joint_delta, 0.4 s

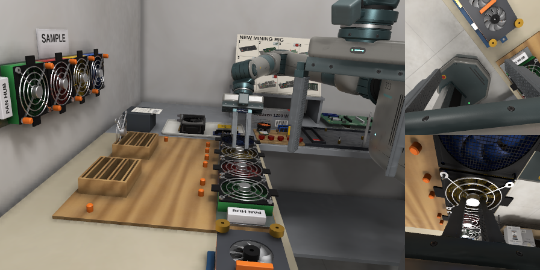R joints 93 60 -95 126 -73 55 -30, 481 -151 64, 0 59 -81, -100 0 0, 26. L joints 137 65 -105 134 -57 97 -51, 369 317 225, 0 0 -100, 87 -49 0, 128. Torso joints 547. Base. Camera 555 778 385, 4 -95 -30, -100 -7 6

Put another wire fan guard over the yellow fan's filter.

R499502500503495497500514 B500500500
